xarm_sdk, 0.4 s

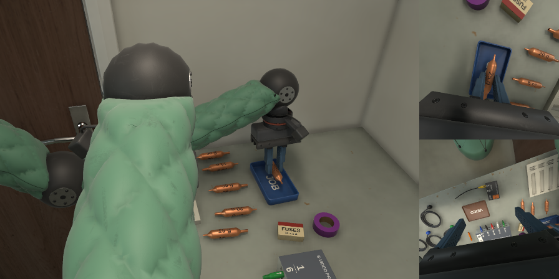R 639 55 270, 0 0 -100, 0 100 0, 110. L 901 377 54, 2 -16 -99, -99 -12 0, 18. Camera 660 -260 653, 10 79 -61, 99 -13 0
right.set_servo_cartesian([639.3, 55.1, 269.9, -179.9, -0.1, -180.0])
right.set_gripper_position(850)
left.set_servo_cartesian([901.2, 377.5, 54.0, 179.8, -9.1, -83.0])
left.set_gripper_position(136)

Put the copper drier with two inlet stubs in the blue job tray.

right.set_servo_cartesian([639.3, 55.1, 269.9, -180.0, 0.0, -180.0])
left.set_servo_cartesian([901.7, 376.0, 44.4, 179.9, -9.1, -83.1])
left.set_gripper_position(2)
